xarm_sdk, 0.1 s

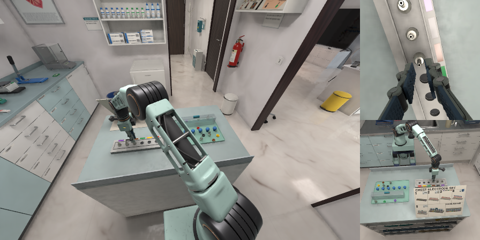R 547 352 942, 0 -1 -100, 100 -2 0, 20. Base. Camera 2 122 1572, 72 -12 -68, -16 -99 0
arm.set_servo_cartesian([547.0, 351.7, 941.7, 179.7, 0.4, 88.8])
arm.set_gripper_position(123)
base.move(0.0, 0.0, 0.0)

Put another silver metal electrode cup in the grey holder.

arm.set_servo_cartesian([544.2, 312.3, 948.3, 179.9, 0.4, 88.8])
arm.set_gripper_position(160)
base.move(-0.1, 0.1, 0.0)
